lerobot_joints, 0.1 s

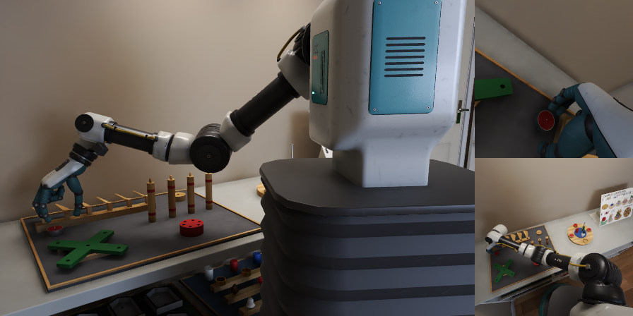R joints 42 18 63 36 -75 -37, 622 -335 877, 0 1 -100, 88 47 0, 51, tips 15 14 124, 23 80 126, 6 80 125, -10 40 66, -21 39 60. Torso joints 377. Base. Camera 257 606 1205, -8 -98 -20, -100 8 0
{"j1.pos": 41.7, "j2.pos": 18.5, "j3.pos": 63.0, "j4.pos": 36.5, "j5.pos": -74.7, "j6.pos": -36.8, "grip.pos": 53, "thumb_x.pos": 14.6, "thumb_y.pos": 14.0, "thumb_z.pos": 124.4, "index_x.pos": 23.4, "index_y.pos": 79.6, "index_z.pos": 125.8, "middle_x.pos": 6.3, "middle_y.pos": 80.4, "middle_z.pos": 125.5, "ring_x.pos": -9.9, "ring_y.pos": 40.3, "ring_z.pos": 66.2, "little_x.pos": -21.1, "little_y.pos": 39.4, "little_z.pos": 59.9, "t1.pos": 377.1, "forward.pos": 0.0, "left.pos": 0.0, "turn_left.pos": 0.0}

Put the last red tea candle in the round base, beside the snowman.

{"j1.pos": 46.7, "j2.pos": 16.6, "j3.pos": 53.2, "j4.pos": 35.8, "j5.pos": -71.1, "j6.pos": -42.2, "grip.pos": 53, "thumb_x.pos": 14.7, "thumb_y.pos": 13.7, "thumb_z.pos": 124.4, "index_x.pos": 23.4, "index_y.pos": 79.8, "index_z.pos": 125.8, "middle_x.pos": 6.2, "middle_y.pos": 80.4, "middle_z.pos": 125.4, "ring_x.pos": -9.9, "ring_y.pos": 40.3, "ring_z.pos": 66.2, "little_x.pos": -21.7, "little_y.pos": 39.5, "little_z.pos": 59.5, "t1.pos": 377.1, "forward.pos": 0.0, "left.pos": 0.0, "turn_left.pos": 0.0}
